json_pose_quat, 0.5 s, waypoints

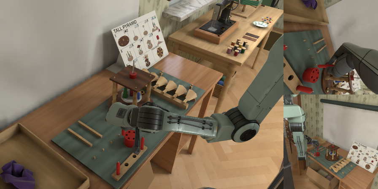R 483 285 133, 23 -53 -82, 95 32 6, 0, tips 20 42 148, 22 69 150, 8 54 76, -14 51 68. Base. Camera 30 777 821, 48 -62 -62, -75 -66 8
{"arm": {"position": [0.483, 0.285, 0.133], "rotation": [0.261, 0.564, 0.769, -0.150], "gripper": 0.000, "thumb": [0.020, 0.042, 0.148], "index": [0.022, 0.069, 0.150], "middle": [0.008, 0.054, 0.076], "ring": [-0.014, 0.051, 0.068]}, "base": [0.000, 0.000, 0.000]}

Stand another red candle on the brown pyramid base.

{"arm": {"position": [0.575, 0.210, 0.132], "rotation": [0.262, 0.578, 0.758, -0.152], "thumb": [0.022, 0.059, 0.143], "index": [0.024, 0.052, 0.143]}}
